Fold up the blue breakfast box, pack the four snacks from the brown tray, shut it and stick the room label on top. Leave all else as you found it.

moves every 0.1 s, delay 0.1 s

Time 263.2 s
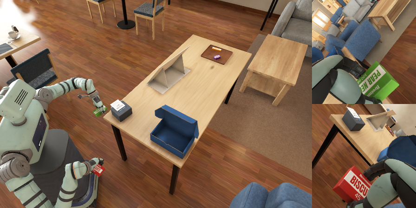C550 R426764348500600500550500587046t513507605i518566605m504566605e383769283 L407764448500600500423500564043t513495604i518440605m503439605e343756509

B542439551
B542439551
B541439551
B541440550
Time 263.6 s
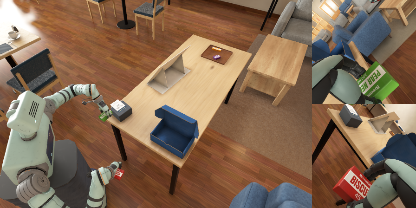C550 R451764344500600500537500593046t513507605i518566605m504566605e422769273 L417764440500600500415500553043t513495604i518440605m503439605e346756490

B541440550
B540441549
Rt502518499m500494499 B540441549
B539443548
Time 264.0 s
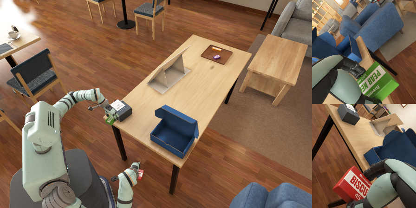C550 R481764344500600500520500598046t513507605i518566605m504566605e460769269 L431764433500600500407500537043t513495604i518440605m503439605e352756472

B538444547
B537445545
B536446544
B535448543
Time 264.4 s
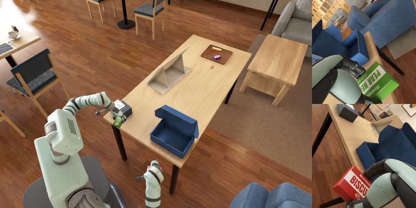C550 R502764347500600500508500600046t514507605i518566605m504566605e496769270 L442764429500600500403500525043t513495604i518440605m503439605e359756456

B534450542
B532452540
B531453539
B530456537
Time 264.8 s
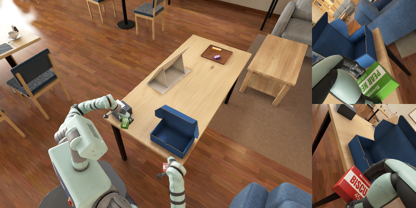C550 R524764353500600500495500600046t514507605i518566605m504566605e527769276 L453764427500600500401500513043t513495604i518440605m503439605e368756443

B528458535
B526460532
B524463530
Rt500518498i500490499 B523466529
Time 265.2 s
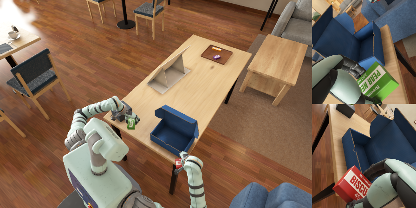C550 R540764360500600500485500599046t514507605i518566605m504566605e551769284 L463764426500600500400500503043t513495604i518440605m503439605e376756433

B521468527
B519471524
B517474521
B515476519
